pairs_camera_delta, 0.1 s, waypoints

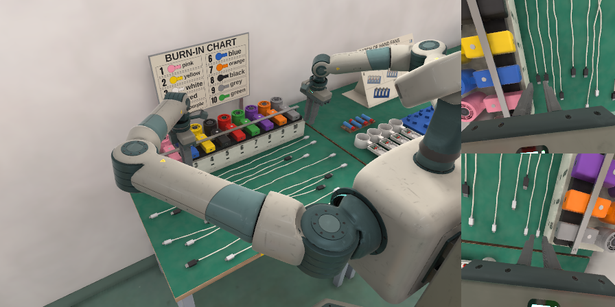R 342 -147 1355, -1 72 70, -55 -59 59, 21. L -158 44 1149, 5 79 61, 49 52 -70, 27. Base. Camera 1657, -5 -78 -62

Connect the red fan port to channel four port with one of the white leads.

R: position x=+2 y=+39 z=+40 rotation rx=+0.4 ry=-1.7 rz=-2.9 | L: position x=+0 y=+46 z=+37 rotation rx=+0.0 ry=+1.9 rz=+3.7 | base forward=+1 left=+0 turn_left=+0.0
